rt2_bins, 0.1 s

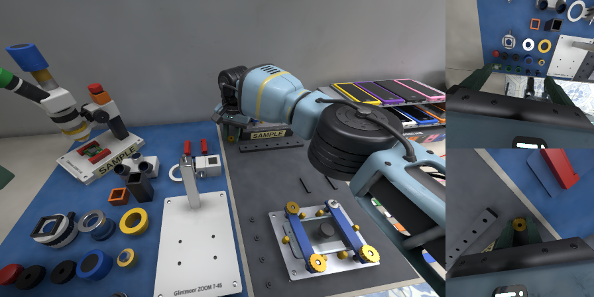R 676 -46 10, 0 1 -100, 40 92 1, 27. L 335 300 264, 1 1 -100, 0 -100 -1, 110. Base. Camera 223 -2 412, 71 -2 -71, -3 -100 0

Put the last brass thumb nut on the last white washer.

0 127 127 139 128 128 130 222 128 128 128 128 128 128 0 128 128 128
